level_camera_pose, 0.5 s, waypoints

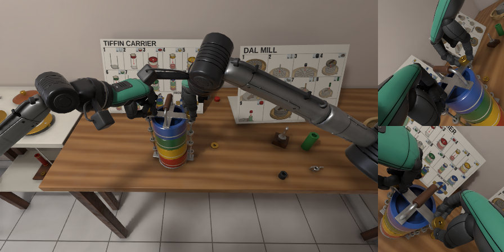R 4 323 363, -1 100 0, -13 0 99, 17, tips 11 31 124, 25 61 125, 7 66 125, -10 43 56, -22 42 51. L -100 328 369, 26 93 26, -66 36 -66, 0, tips 21 -44 80, 17 -51 125, 7 -44 75, -10 -40 66, -22 -39 59. Base. Head 0 42. Camera 540, 0 72 70, 100 0 0
R501581341499600500487500599017t500500500i500500500m500500500r500500500l500500500 L475582342526593526434536434000t500500500i500500500m500500500r500500500l500500500 B500500500 E500500

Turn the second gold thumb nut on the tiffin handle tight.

R501581341501600500501500600002t509527489i497487495m498484493r500501499 L475585342524594524434534433000
